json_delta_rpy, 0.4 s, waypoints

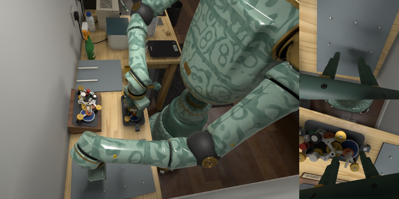R 356 54 97, 1 1 -100, -40 91 1, 46. L 516 260 98, 0 0 -100, 8 100 0, 40. Base. Camera 449 394 731, -22 -50 -84, -97 23 12

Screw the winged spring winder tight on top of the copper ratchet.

{"right": {"position": {"x": 0.3, "y": -0.3, "z": -0.2}, "rotation": {"roll": -0.6, "pitch": -0.1, "yaw": 56.5}}, "left": {"position": {"x": -0.1, "y": 0.1, "z": 0.0}}}
